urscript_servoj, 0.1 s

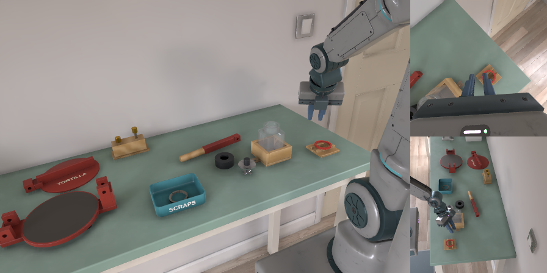R joints 15 -12 -1 135 -15 34 -149, 402 -134 120, 36 -25 -90, -59 -80 -1, 18. Torso joints 428. Camera -192 439 494, 83 -30 -48, -38 -92 -8
servoj([0.2648, -0.2079, -0.0201, 2.3488, -0.2671, 0.5866, -2.5969])
rq_move(213)
set_torso([0.428])

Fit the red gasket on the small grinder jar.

servoj([0.3360, -0.1794, -0.0464, 2.4191, -0.3442, 0.5071, -2.5136])
